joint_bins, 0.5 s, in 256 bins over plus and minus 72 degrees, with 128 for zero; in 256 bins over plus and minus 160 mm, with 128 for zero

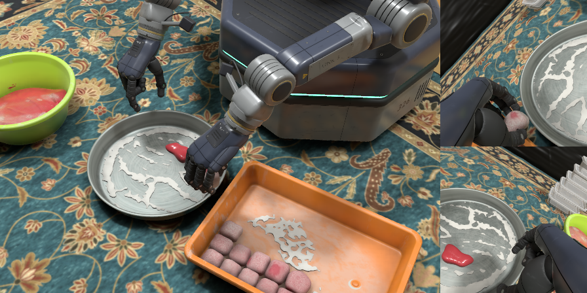R joints 67 43 -126 86 4 -34 74, 435 -136 111, -1 21 -98, 100 5 0, 35, tips 15 12 125, 15 80 125, 6 44 74, -10 40 66, -22 39 60. L joints -9 3 0 80 3 -46 -5, 482 124 118, 0 0 -100, -98 22 0, 26, tips 15 -26 124, 21 -66 125, 4 -66 125, -12 -60 122, -28 -62 109. Torso joints 15. Camera 885 601 897, -45 -50 -74, -74 67 0

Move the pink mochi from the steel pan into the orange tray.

121 126 131 124 132 133 126 81 128 130 128 128 127 128 128 128 128 128 129 127 128 128 128 140 108 141 141 132 135 126 61 128 128 128 128 128 128 128 128 128 128 128 128 128 128 128 128
